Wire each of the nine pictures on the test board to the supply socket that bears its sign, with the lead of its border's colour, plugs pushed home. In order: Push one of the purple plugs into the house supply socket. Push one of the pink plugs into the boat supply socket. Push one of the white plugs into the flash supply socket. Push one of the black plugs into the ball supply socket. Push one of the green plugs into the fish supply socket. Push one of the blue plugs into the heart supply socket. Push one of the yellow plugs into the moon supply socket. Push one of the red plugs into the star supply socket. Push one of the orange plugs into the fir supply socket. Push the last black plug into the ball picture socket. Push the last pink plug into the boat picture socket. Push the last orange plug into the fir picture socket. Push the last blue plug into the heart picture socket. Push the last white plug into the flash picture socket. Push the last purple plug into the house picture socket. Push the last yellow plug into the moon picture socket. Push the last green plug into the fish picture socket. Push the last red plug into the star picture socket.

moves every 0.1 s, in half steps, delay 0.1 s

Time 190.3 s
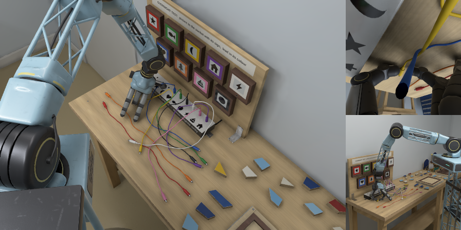C553 R460783495466594502479495402016t500480657i530625656m500519660r470624657e447613458

hold
Rt500498502
hold
Rt500500501m500499500
Rt500504501m500495500
hold
Rm500495500
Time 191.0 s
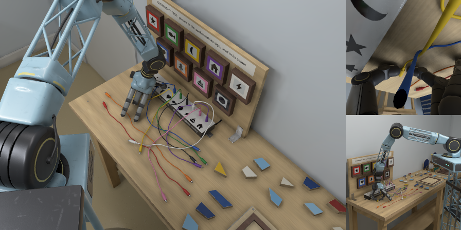C553 R460783495466594503479495402010t500482657i530625656m500515660r470624657e447613458

Rt500503501m500495500
Rt500503501m500495500
Rt500503501m500495500
R499504496t500501499i500498502m500496497r500499502
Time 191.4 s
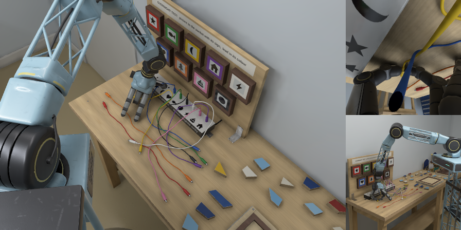C553 R460782495466594503479495402004t500484658i530625656m500512661r470625657e447613458

Rt500504497i500493506m500491494r500494505
Rt500506496i500493506m500487492r500493506
Rt500507496i500493506r500489509
Rt500508496i500492506m500487492r500494505
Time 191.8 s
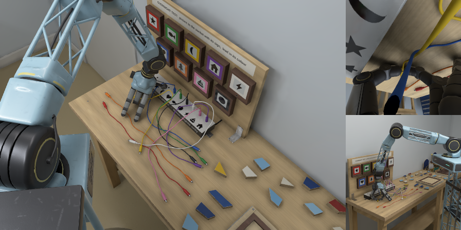C553 R460783495466594502479494402005t500484657i530623659m500511660r470614666e447613458

Rr500496503
Ri500492506r500497502
R498502501
R498496501
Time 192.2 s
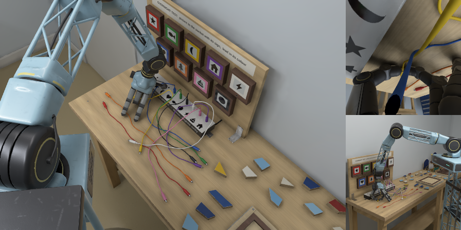C553 R460783495466594501479494403004t500484657i530621660m500511660r470609669e447614458

R498486501i500492506r500498501
R499468503
R501458502i500492505r500497502e509460489
R502468499t500506497i500492505m500490495r500495503e504470492
